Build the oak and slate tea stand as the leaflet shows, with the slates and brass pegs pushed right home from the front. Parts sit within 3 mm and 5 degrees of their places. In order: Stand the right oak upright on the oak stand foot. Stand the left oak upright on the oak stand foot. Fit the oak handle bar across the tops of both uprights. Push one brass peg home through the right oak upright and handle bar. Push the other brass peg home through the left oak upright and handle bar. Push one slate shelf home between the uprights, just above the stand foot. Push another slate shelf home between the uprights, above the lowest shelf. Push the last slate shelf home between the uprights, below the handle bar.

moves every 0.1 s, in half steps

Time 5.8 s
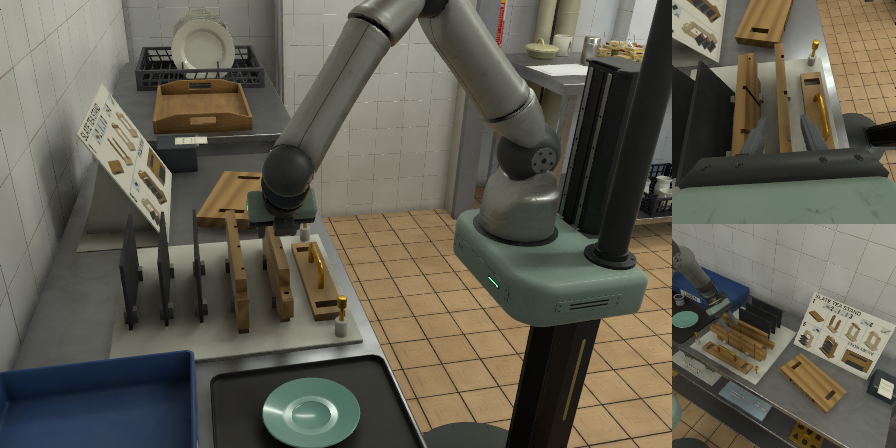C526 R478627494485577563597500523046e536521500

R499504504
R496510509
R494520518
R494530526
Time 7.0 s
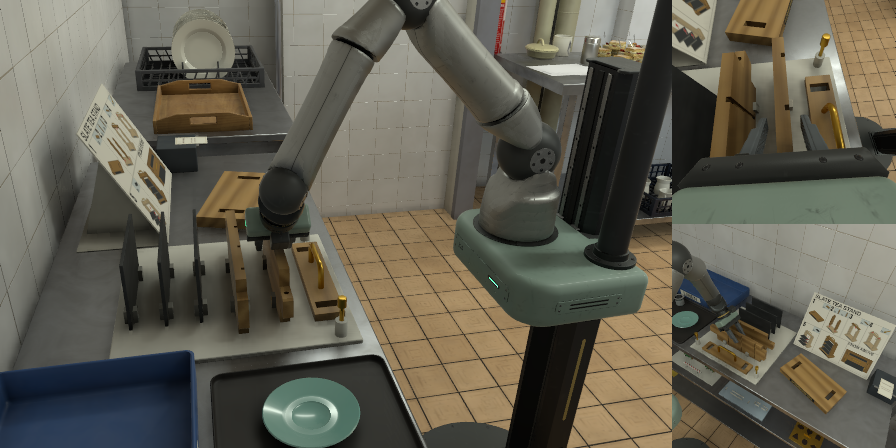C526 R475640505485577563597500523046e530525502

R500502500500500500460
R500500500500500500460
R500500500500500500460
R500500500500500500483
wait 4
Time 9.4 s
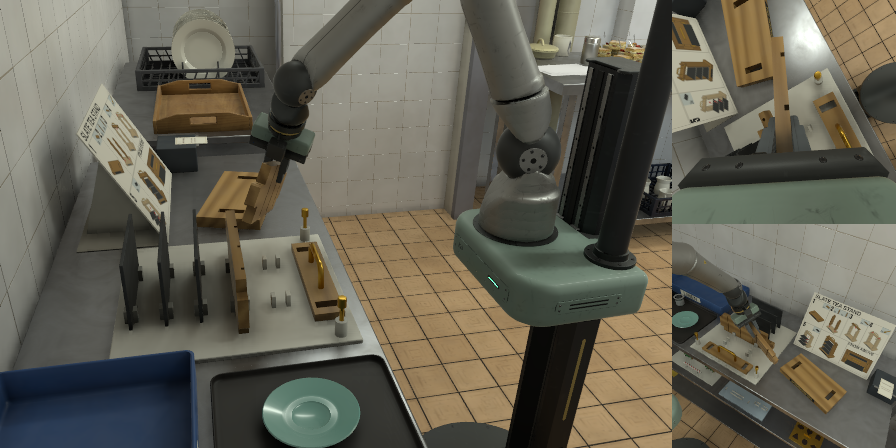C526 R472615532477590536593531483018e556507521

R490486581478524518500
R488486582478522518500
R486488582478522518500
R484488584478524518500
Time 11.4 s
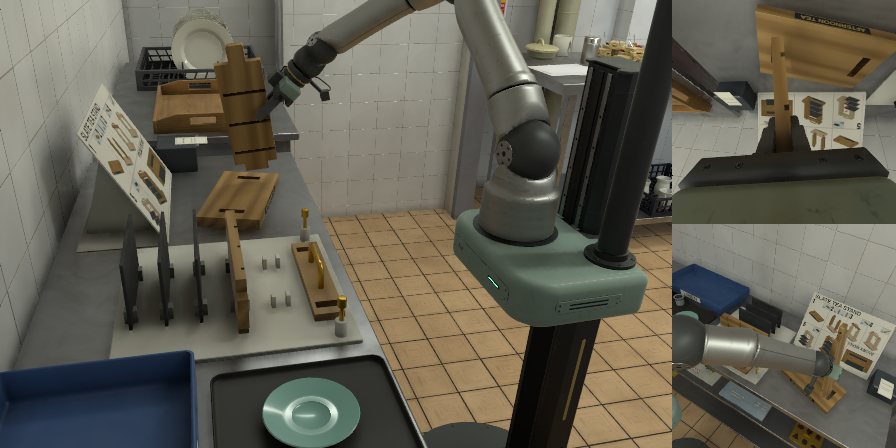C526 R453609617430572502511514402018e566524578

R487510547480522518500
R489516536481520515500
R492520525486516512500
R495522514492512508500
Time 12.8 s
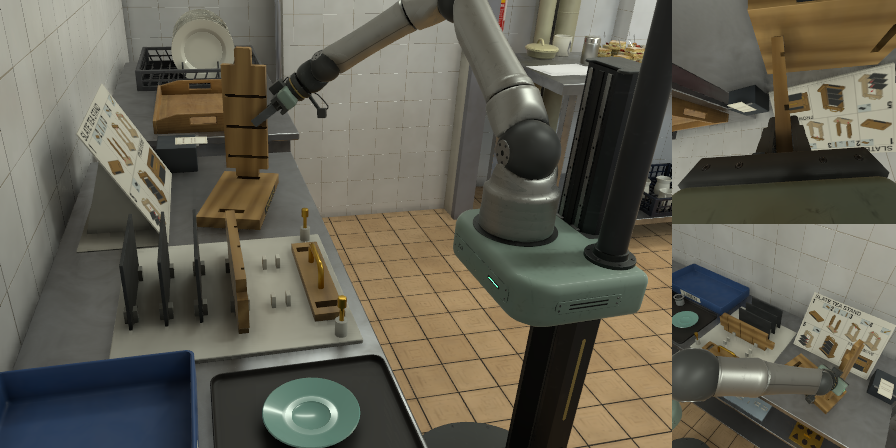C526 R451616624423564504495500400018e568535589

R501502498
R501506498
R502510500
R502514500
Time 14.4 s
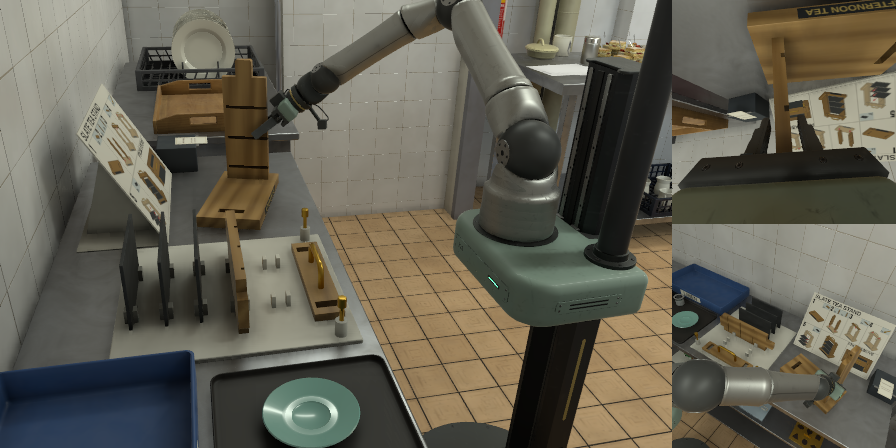C526 R451623624423564504495500400038e568539593

hold
hold
R506496499
R512490499
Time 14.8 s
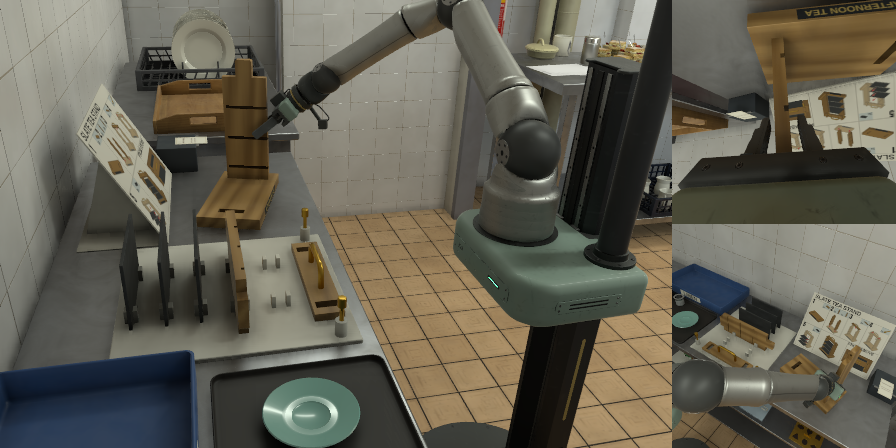C526 R452623624423564504495500400038e569539593

R522480498
R532472498
R542468495497504497500
R545466491492506492508
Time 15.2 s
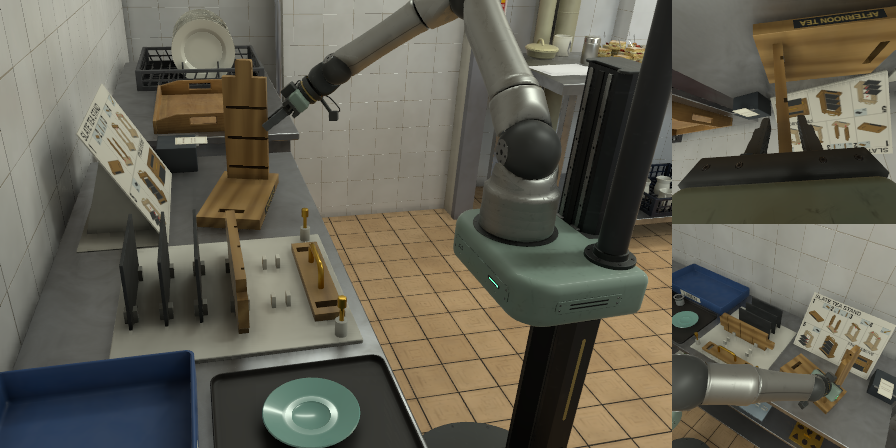C526 R460617623424565504493498400040e574533590

R541474481488508486500
R532484473485512481500
R521492462482516478500
R514496451481518476500
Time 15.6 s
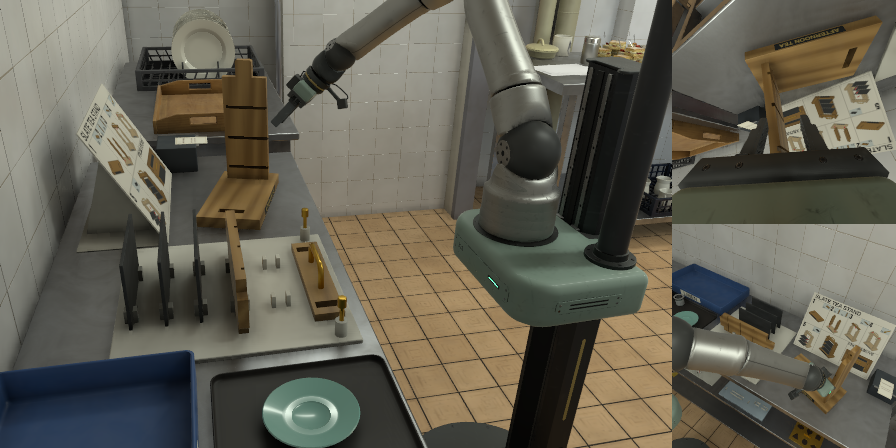C526 R466613616435576503482488402046e571522577

R508498442481518476500
R502500434481518476500
R498502426481518476500
R494502421479518474500
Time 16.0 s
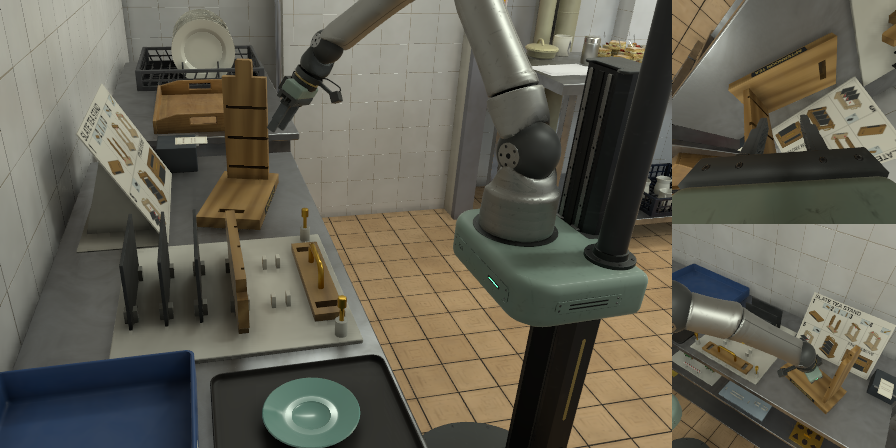C526 R466614601450586499466479408046e562515562

R493502415479518474500
R490502412481520476500
R488502406481520476500
R486502405480518476500
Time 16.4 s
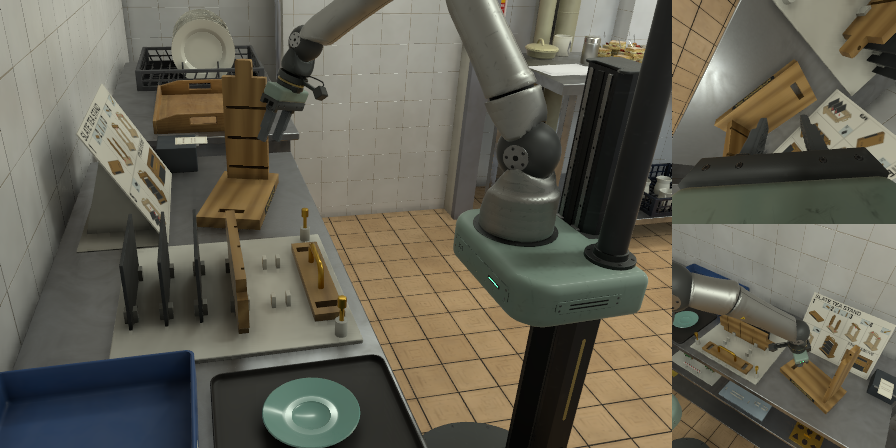C526 R464614584464593493451474417046e554513551

R486502405480518476500
R485504403479518474500
R485506401479518474500
R485506401480518476500
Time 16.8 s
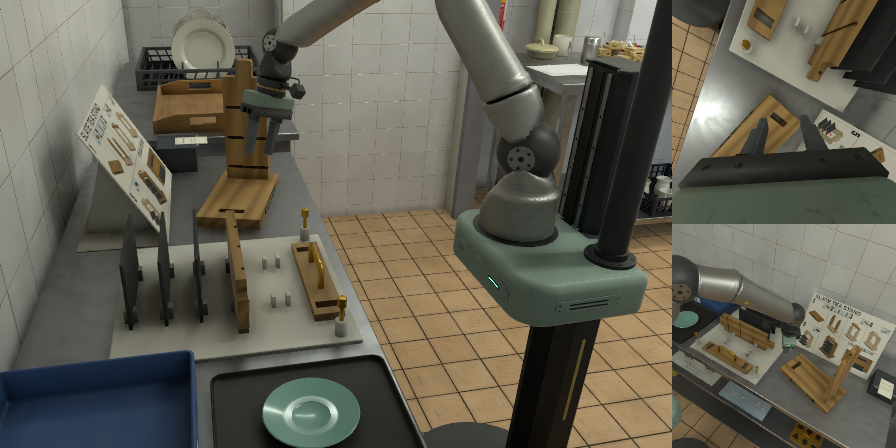C526 R461615560482596480433473431046e547515544

R487506402480518476500
R487508402480518476500
R486510405480520476500
R488510406480520476500
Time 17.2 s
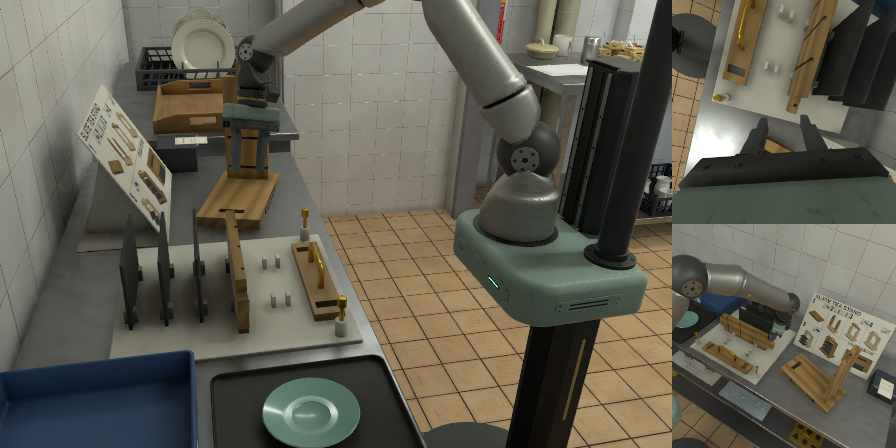C526 R458617538495594467419477446046e540518539

R492514411480518476500
R490516414480518476500
R491518418480518476500
R494518421481518476500
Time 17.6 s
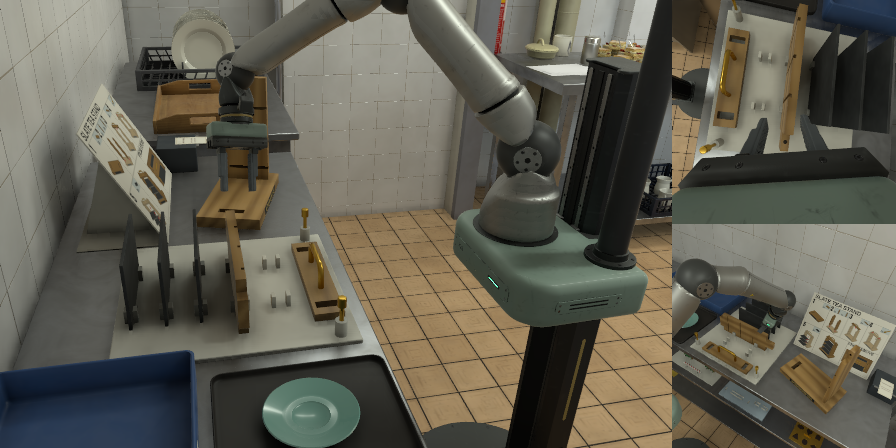C526 R456620520507588453409486460046e532524537

R498522426481518476500
R499524432480518478500
R500522444483516482500
R500518459486512485500
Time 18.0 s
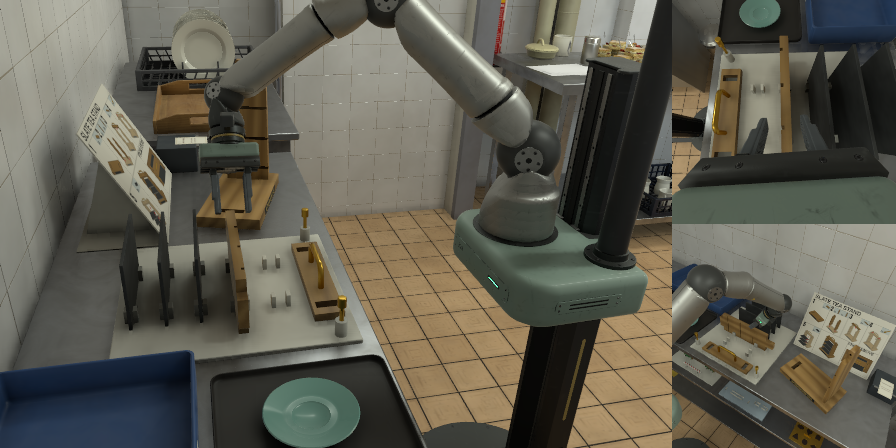C526 R456625506514580441404497473046e525530535

R501512473491508490500
R500508485494506493500
R502504491
hold
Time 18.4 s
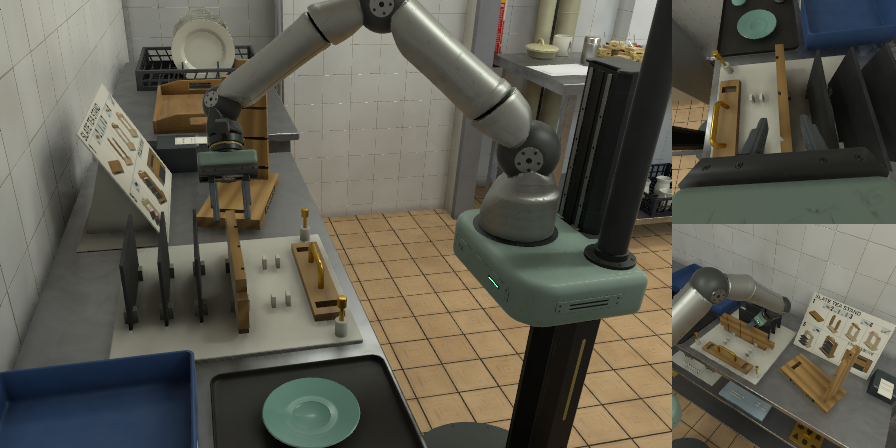C526 R456626503515577438403500477046e523532535

hold
hold
R501504496
R501512489
R503522481
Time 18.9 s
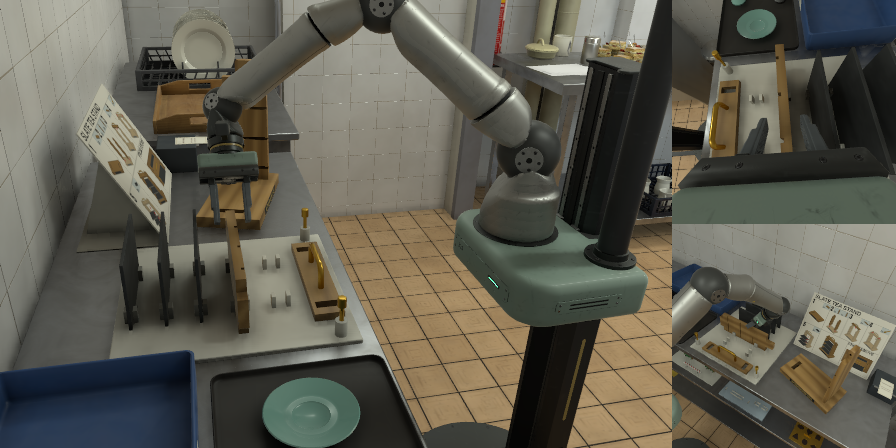C526 R456628502515577438403500477046e523533535

R506532474
R508540467500502498500
R509544463
R508538467498500500500
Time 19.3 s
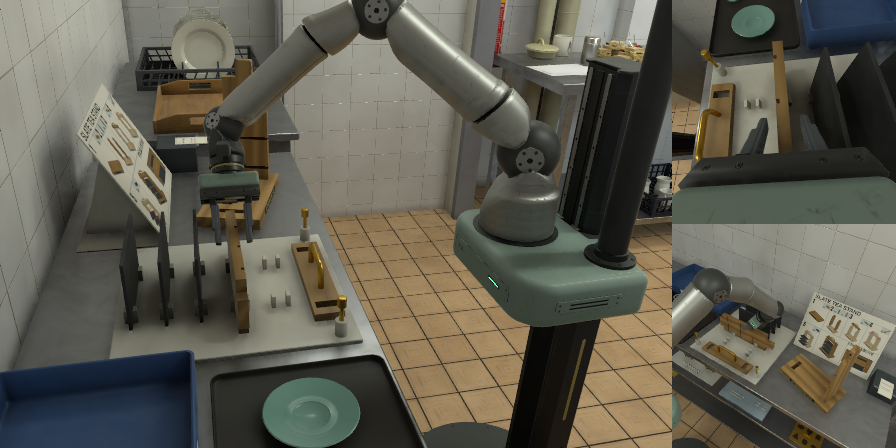C526 R458636495515576437403501478046e520535533

R506528476
R503518487
R502510493
R501504498
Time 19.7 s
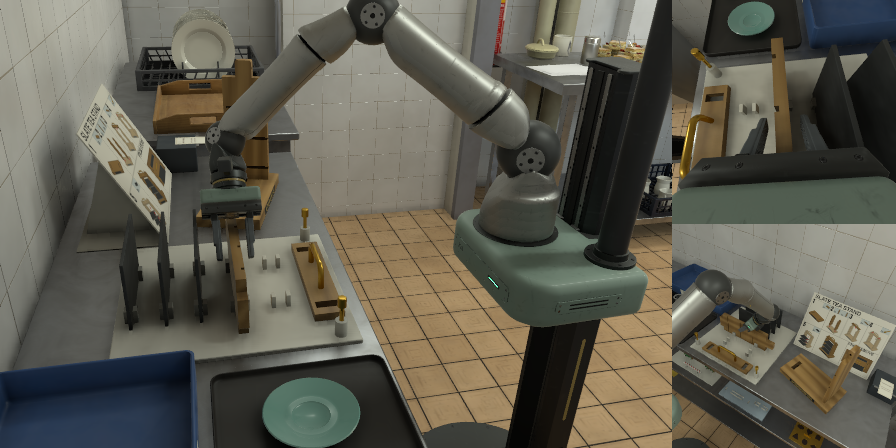C526 R459640491515576437403500477046e519537532

hold
R500500500500500500460
R500500500500500500460
R500500500500500500460
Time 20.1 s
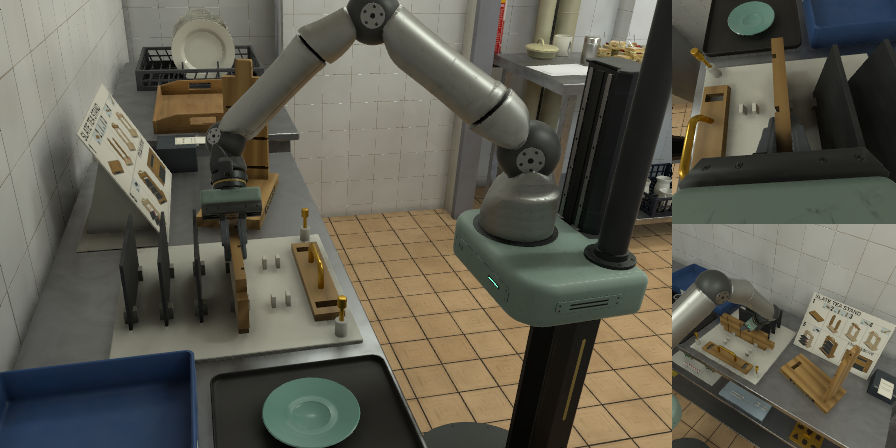C526 R459640491515576437403500477017e519537532

R500500500500500500483
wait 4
R500494500
R500488500
R500474500
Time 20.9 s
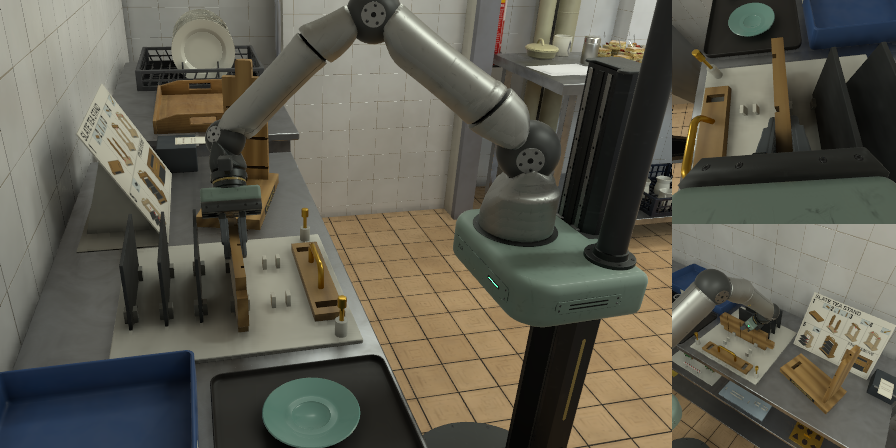C526 R459639491515576437403500477018e519536532

R500462500e516482504
R499450502502500501500
R500446506503498505500
R499446511505494511500
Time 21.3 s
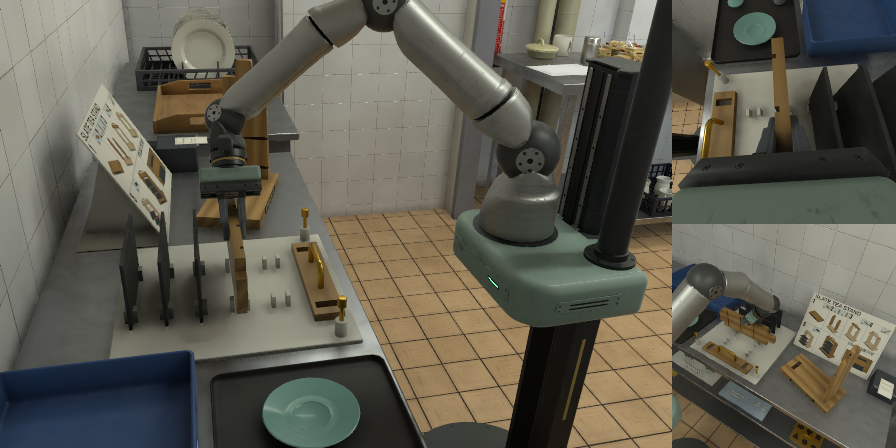C526 R459629491513578439403498476018e524531532

R499450519506492517500
R497456530510490522500
R497462538513488528500
R496470549516488531500
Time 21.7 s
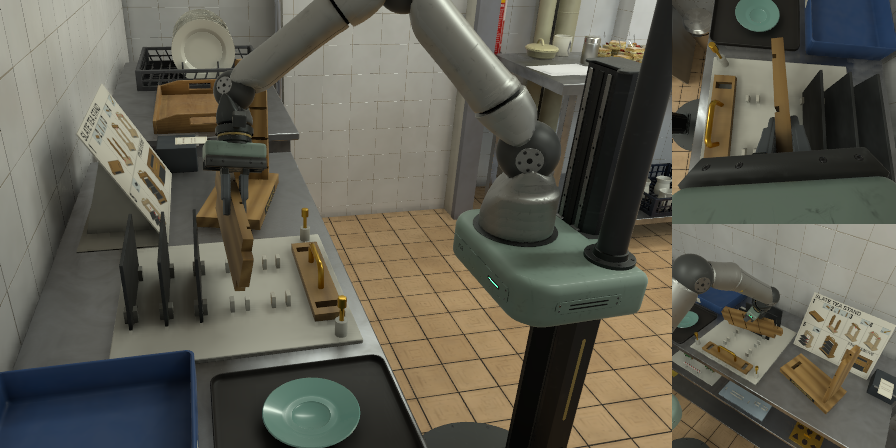C526 R458620499503584446407483467018e532523531

R498474556516486531500
R497480563516486529500
R496484565516486529500
R495486567518486530500
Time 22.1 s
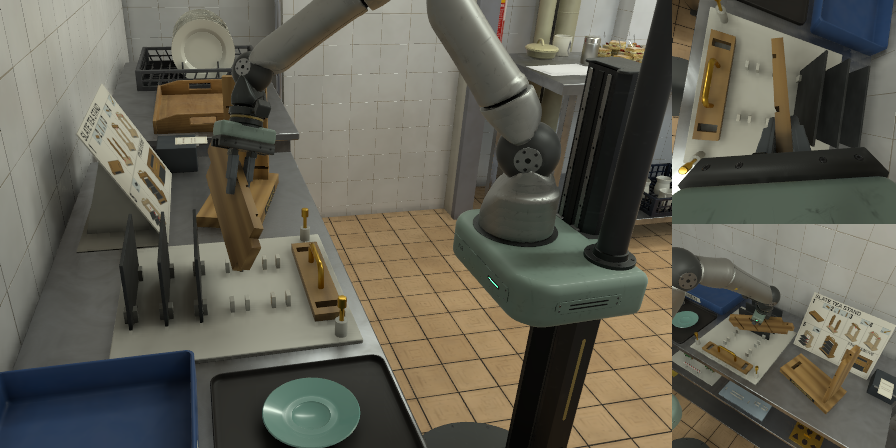C526 R457616512488590457417467455018e540517533

R495486569518486530500
R496488571518488530500
R496492571520488530500
R496492571520486528500
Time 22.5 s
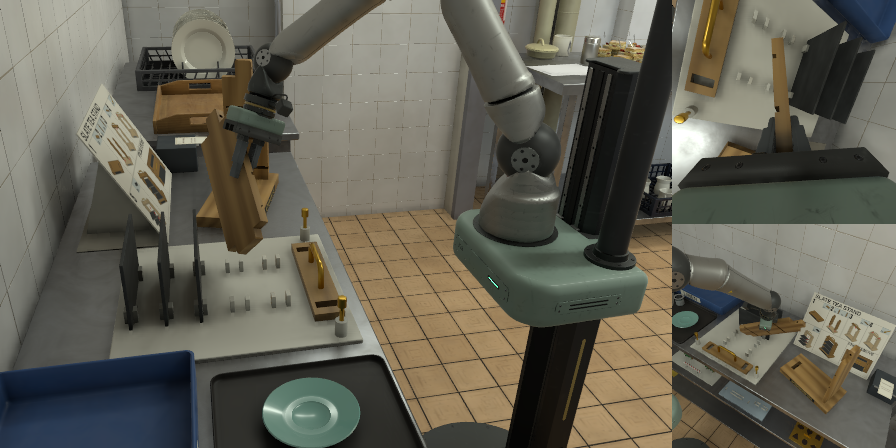C526 R456615528471590468431457441018e548512535

R495492569520486528500
R493490570520486528500
R493490570521486528500
R493490568521486528500
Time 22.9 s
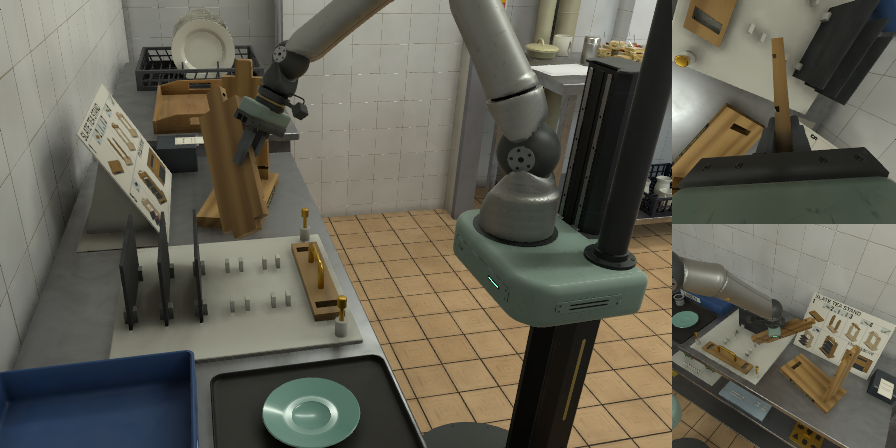C526 R455613543455587478448455427018e553511539

R492490564521486528500
R491490560523484527500
R490490558523484525500
R491488554523486525500
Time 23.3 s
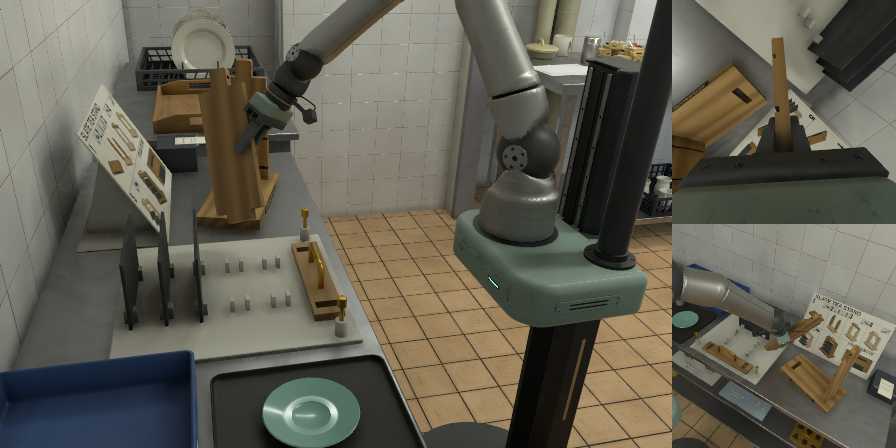C526 R453611556441580487465460415018e557510547

R490488550525486525500
R491490546526484522500
R490492540526484520500
R489492536528484520500
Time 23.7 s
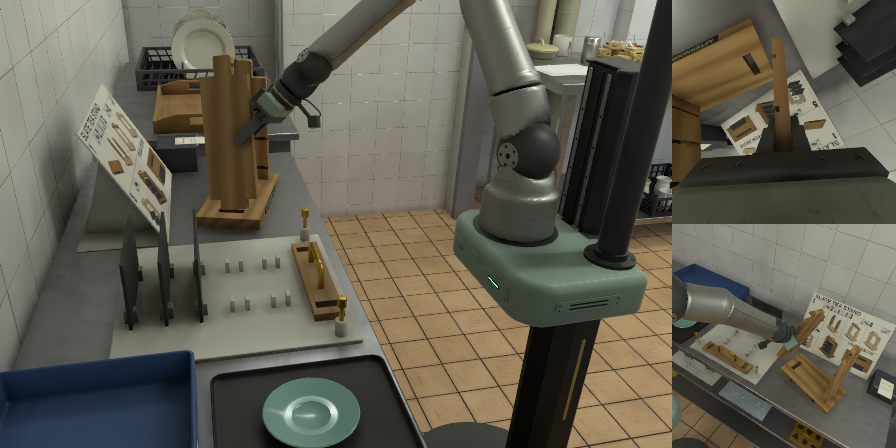C526 R450610566430571495481474405018e562513558

R489498530529484517500
R491508523528486513500
R494516516527488508500
R497522511522492505500
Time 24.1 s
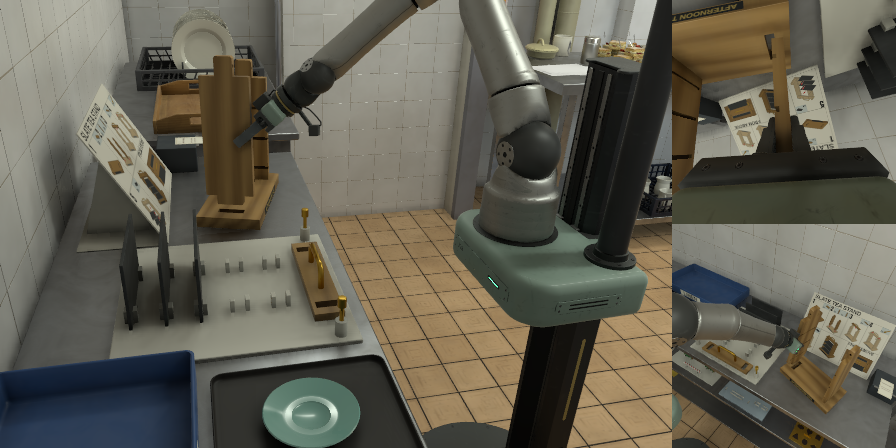C526 R448612571425566502493494400018e564518568

R497522505515494502500
R499518504509496502500
R500512502
hold
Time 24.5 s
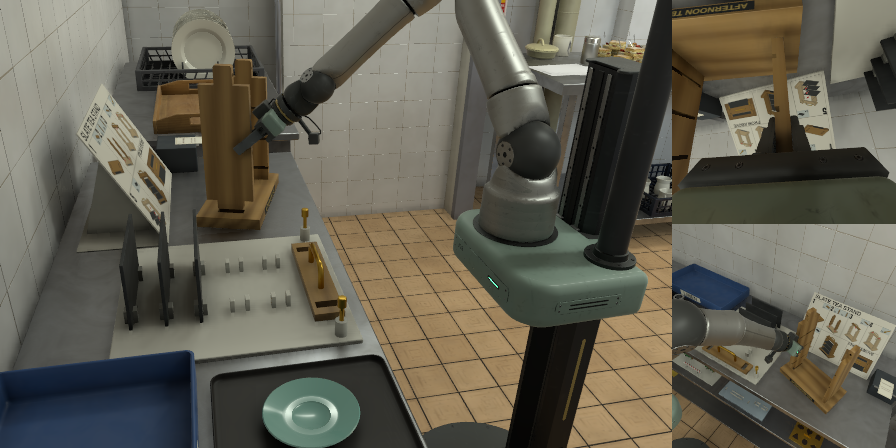C526 R448616572424565504495500400018e563521571

hold
hold
hold
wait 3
R500500500
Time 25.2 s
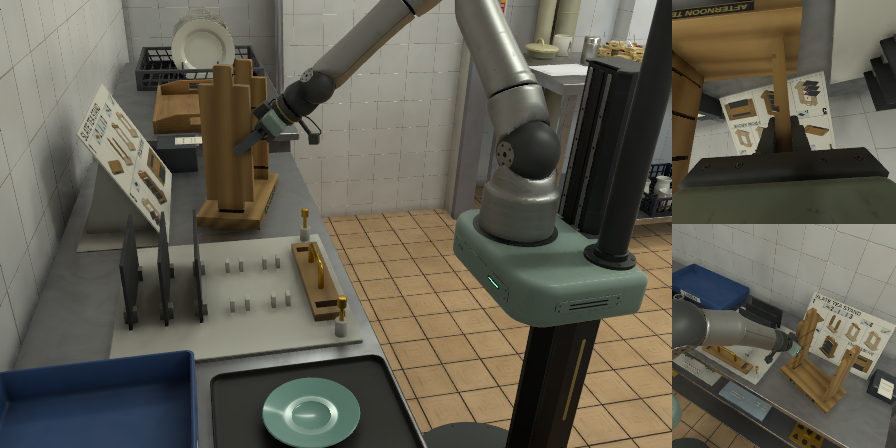C526 R448616572424565504495500400018e563521571

R498502500
R498506500
R500510500
R502516500
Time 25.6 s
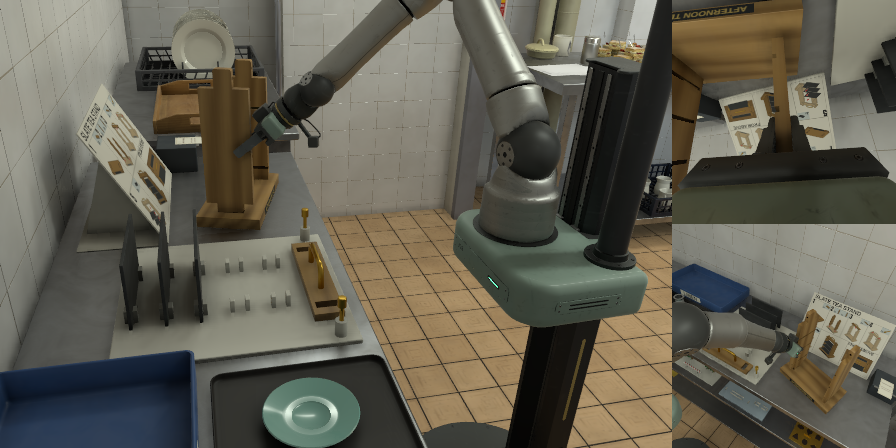C526 R448618572424565504495500400018e562522573

R500518500
R500520500
R500518500
R500514500
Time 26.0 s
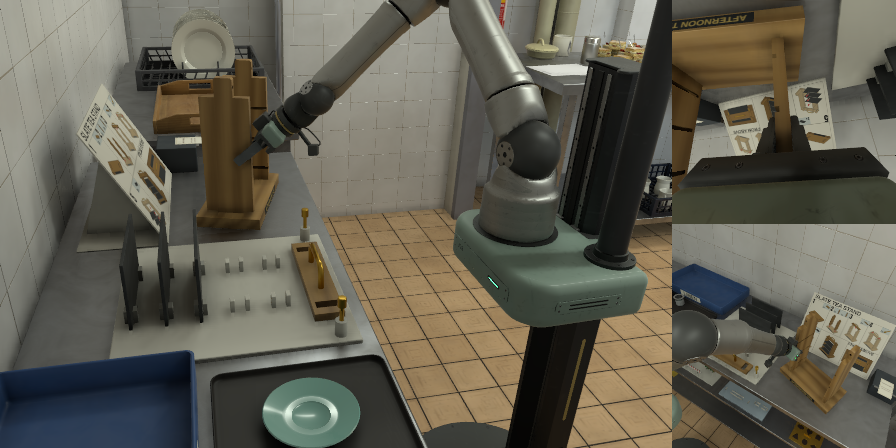C526 R448623572424565504495500400018e561525576

R500508500
hold
hold
R500500500
hold
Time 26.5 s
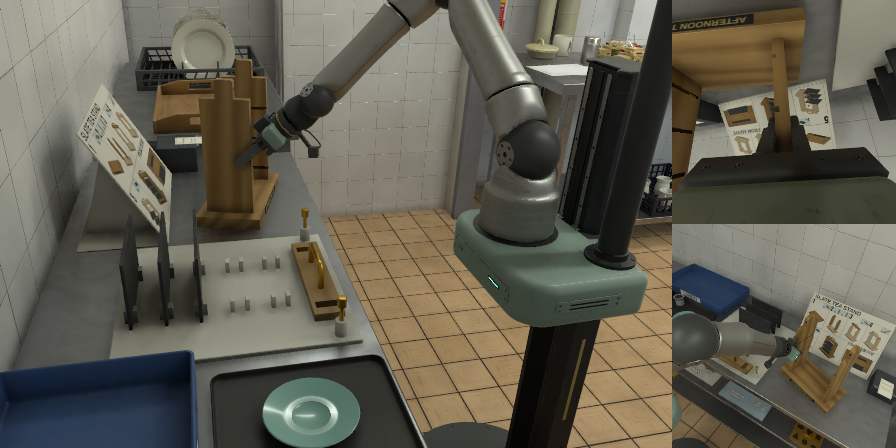C526 R448623572424565504495500400018e561526577

R500502500500500498520
hold
hold
hold
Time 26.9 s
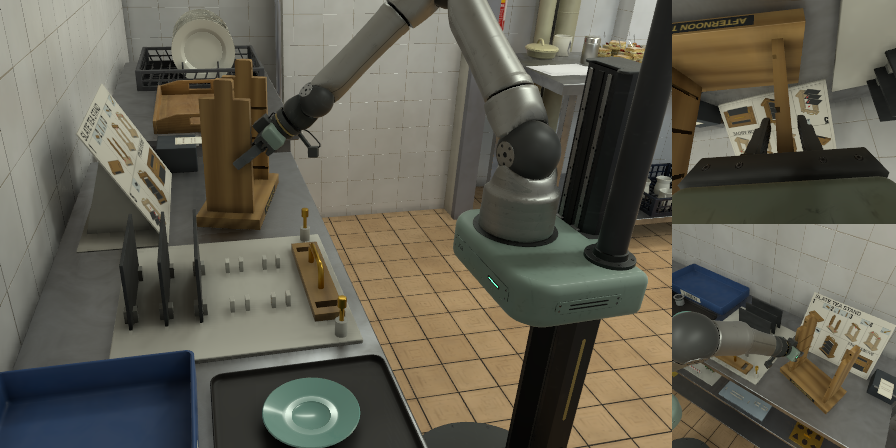C526 R448624572424565504495500400038e560526577

hold
hold
hold
hold
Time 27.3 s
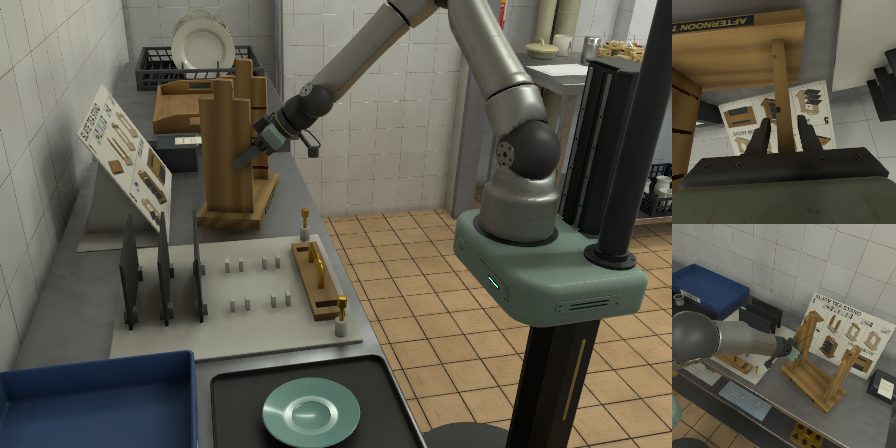C526 R448624572424565504495500400038e560526577

hold
hold
hold
hold
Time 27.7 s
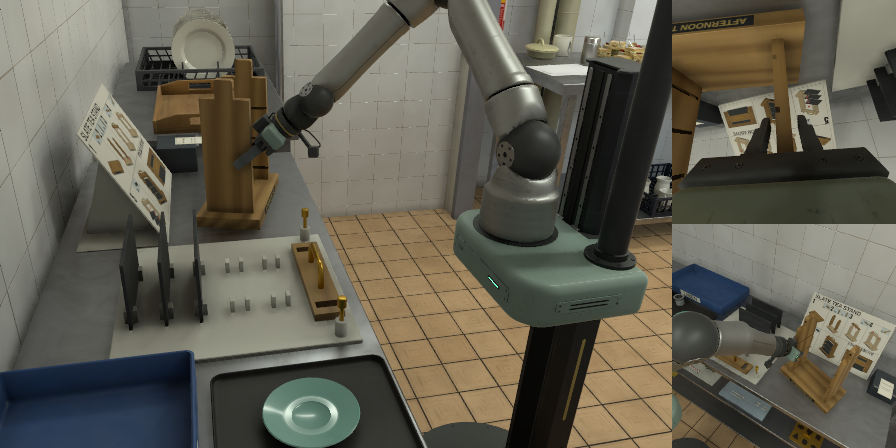C526 R448624572424565504495500400038e560526577

R506494499
R512488499
R524478498
R534472497
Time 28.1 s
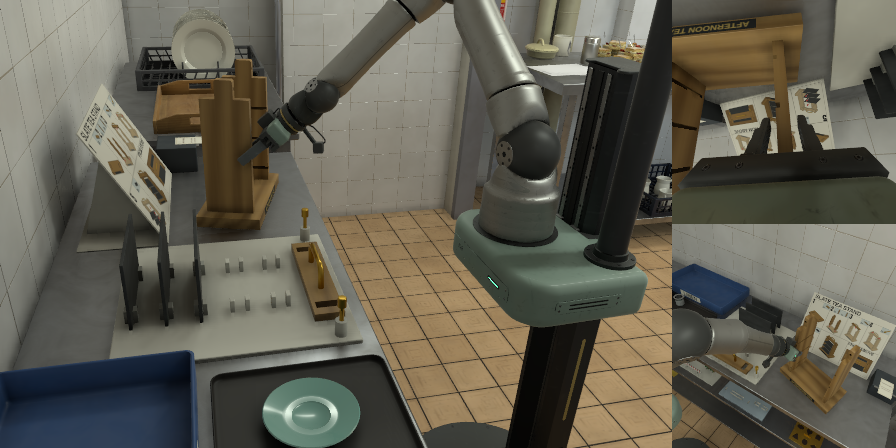C526 R452620571424565504495500400038e563523575

R546464494503494497500
R549462491507488494500
R547466484510482491500
R544474478514478488500
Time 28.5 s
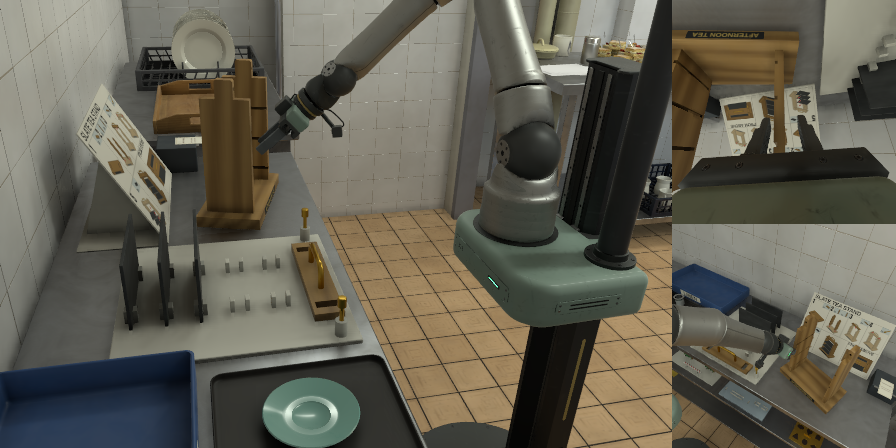C526 R462613569428569500505506400038e573515568

R541480475515474488500
R540480471517472485500
R537484468519472485500
R534486464521472484504
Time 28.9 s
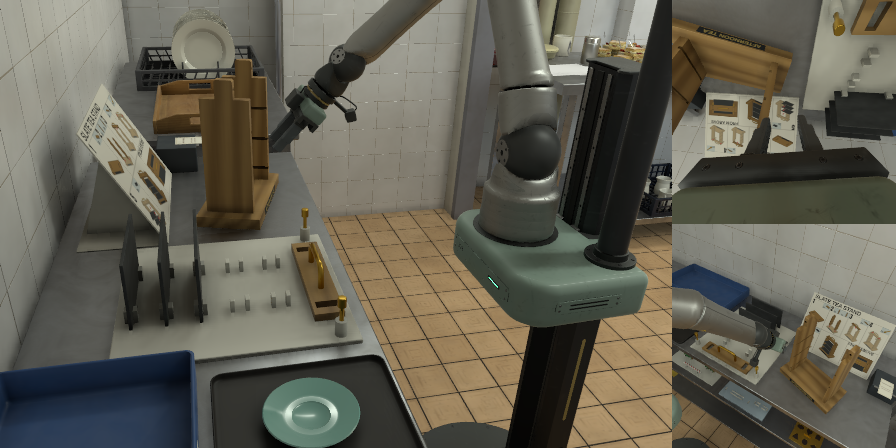C526 R471609562436577496527518405038e578508556

R532488463521472484500
R531490461521472484500
R528494458521472486500
R528498456521474486500
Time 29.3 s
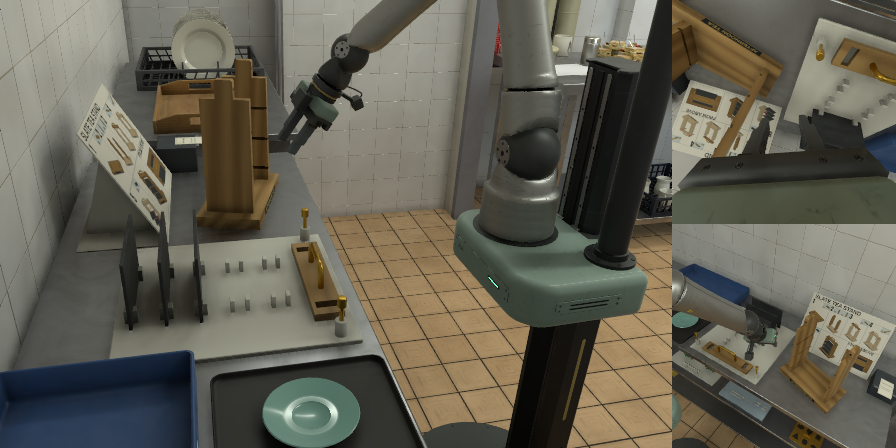C526 R478607553446584497549528417042e580503543

R525500452523474486500
R524502450525474485500
R524506448524476488500
R523508447524476488500
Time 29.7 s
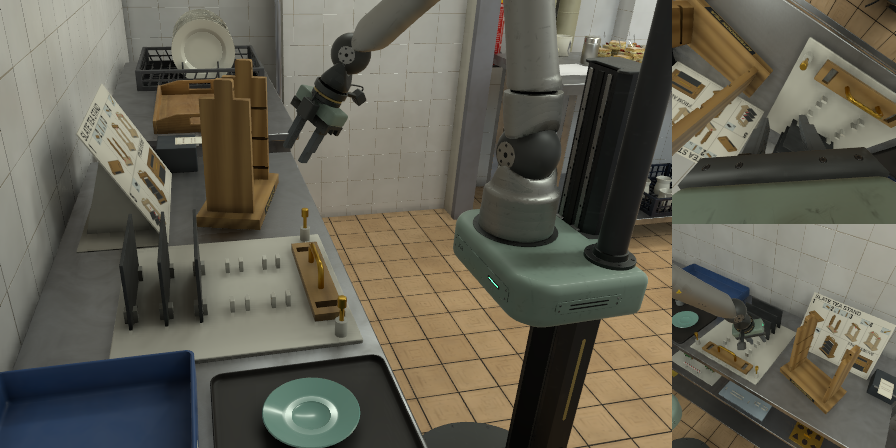C526 R483608542454589503566536434042e580500531

R524512442526476487500
R524516440528476487500
R523518438528478489500
R523524438526478489500
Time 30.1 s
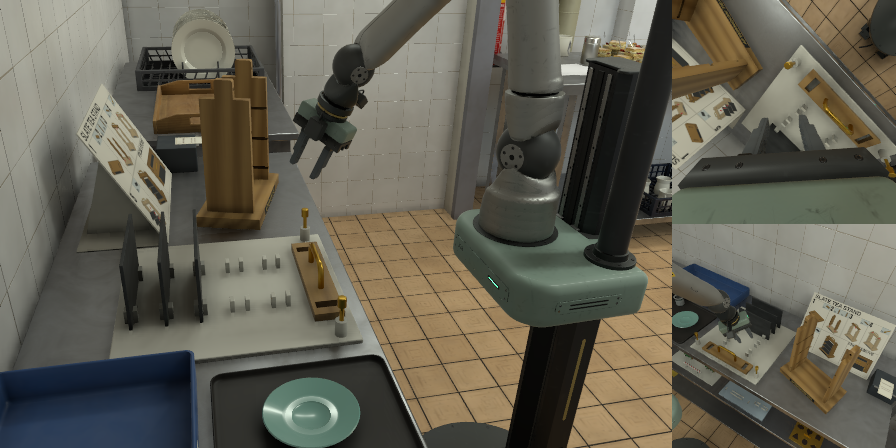C526 R488612529461591514579541455042e580500524

R523528436529476491500
R525532436529478491500
R524534434529478493500
R527538435529478493500e442512507
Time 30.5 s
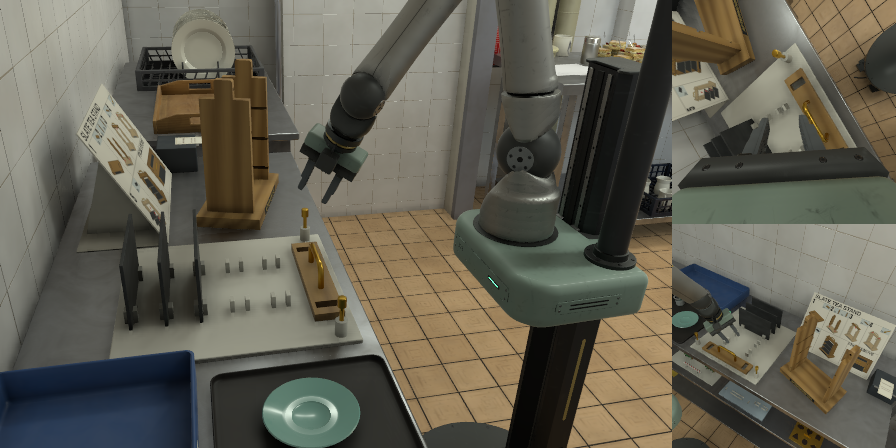C526 R494619515463589528588543479042e574501523

R526542440530478495500e427518506
R525546444530478496500
R523548451528478497500
R518548458528478497500
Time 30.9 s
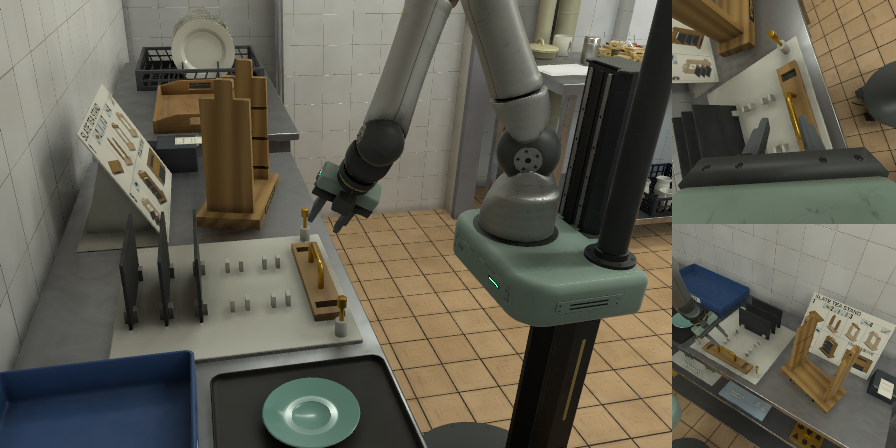C526 R499629503460582541591542504042e557506523

R511544472524480498500
R506536484520482497500
R503526495514488498500
R500516498508492500500
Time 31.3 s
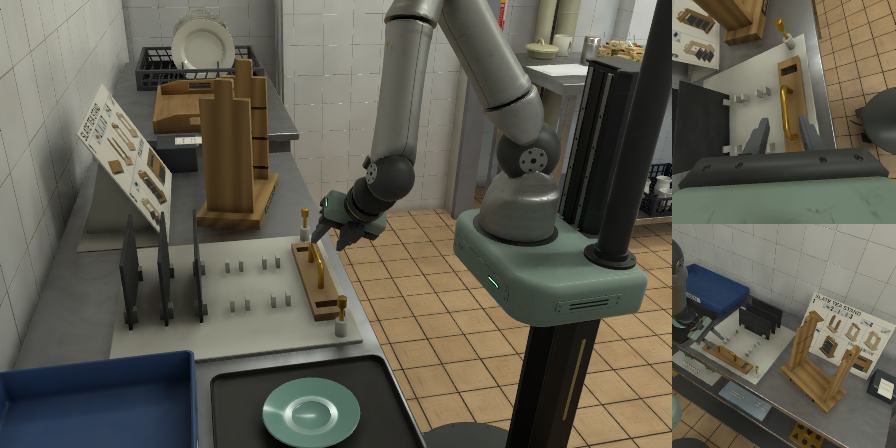C526 R500636500456577547590539520042e543514518

hold
hold
hold
hold
R499504502
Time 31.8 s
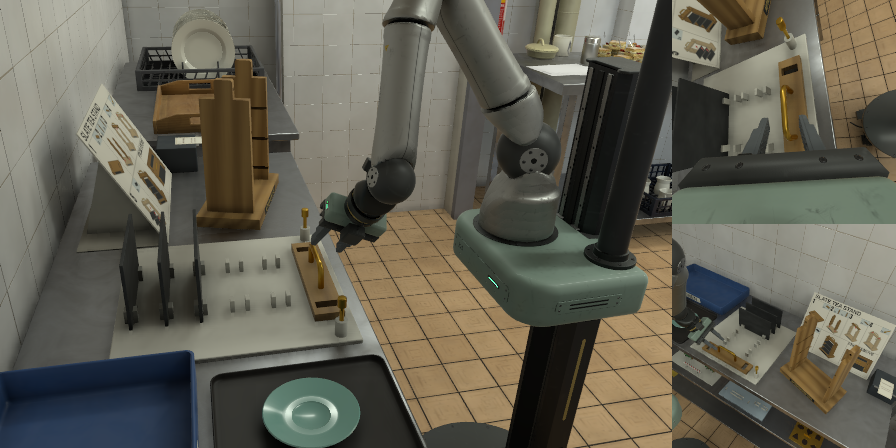C526 R500636500456576547590539521042e542514517

R496510507
R489518513
R484526517
R480532520
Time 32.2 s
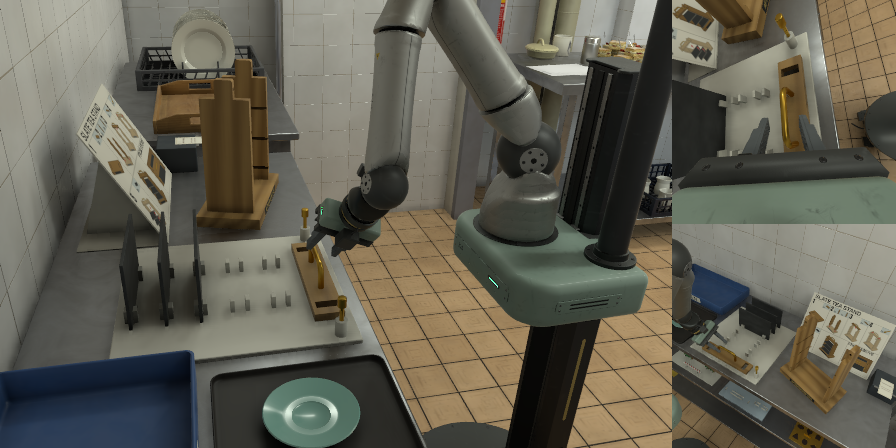C526 R498640502456576547590539521042e538517518

R481534521e465528515
R484530519
R487524514
R492514508
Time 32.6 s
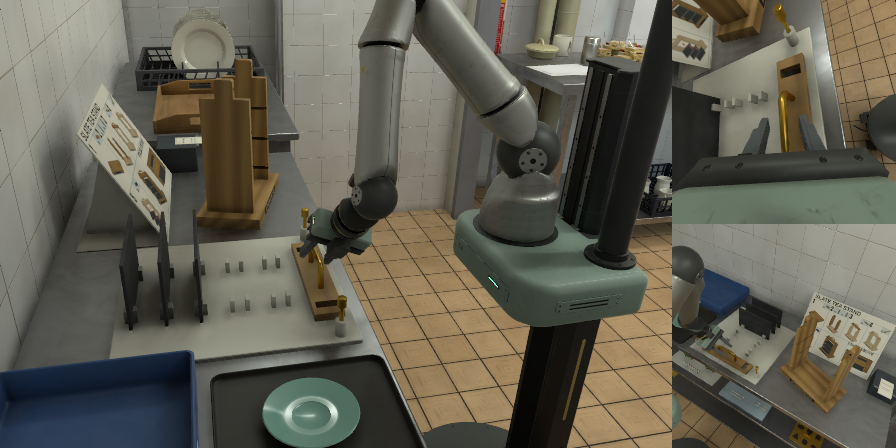C526 R494647506456576547590539521042e531522520

R495506505
hold
hold
R500500500500498500460
R500500500500498500460
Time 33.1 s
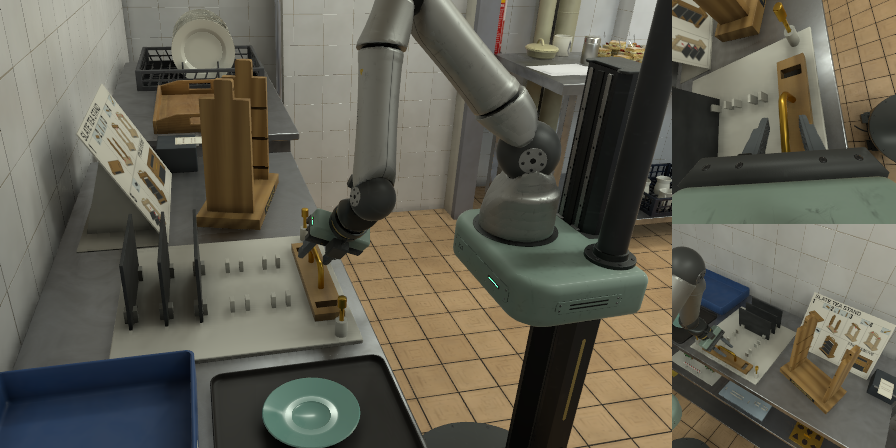C526 R494647507455577546590539522042e531523521

R500500500500500500460
hold
hold
R500500500500500500463
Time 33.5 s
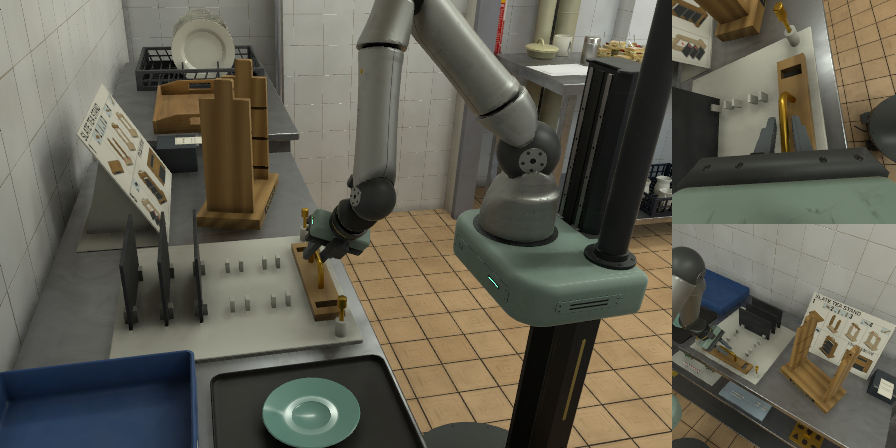C526 R494647507455577546590539522011e531523521

hold
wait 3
R500496500
R500488500
R500474500
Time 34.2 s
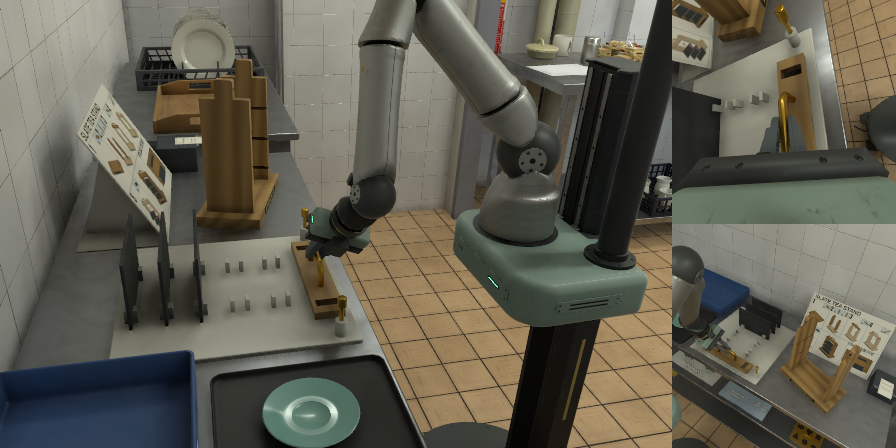C526 R494646507456577546590539522011e532522521

R498460500
R495440503
R492424508
R490412517
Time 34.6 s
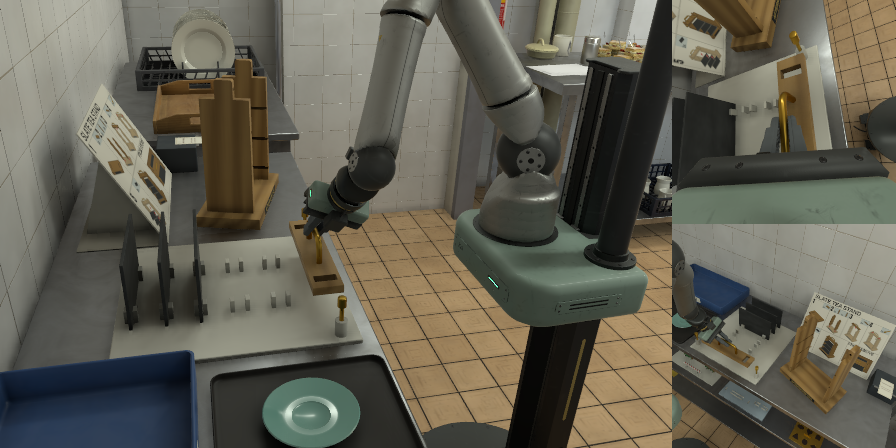C526 R492632508456577546590539522011e544513522

R484406527502502500500
R480406536
R478408545502502501500
R478412553502502501500
